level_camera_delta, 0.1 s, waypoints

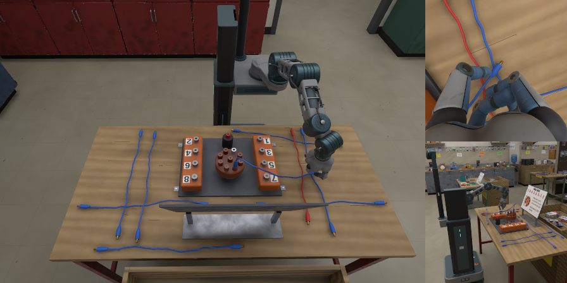R 461 933 576, 17 97 16, 41 8 -91, 24, tips 0 -27 157, -15 0 130, 0 16 157, 23 0 97. Base. Camera 990, 0 78 62, 100 0 0

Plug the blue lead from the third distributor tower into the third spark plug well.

R508521505500500500499t500500500i498500497m500500500r501500502 B500500500
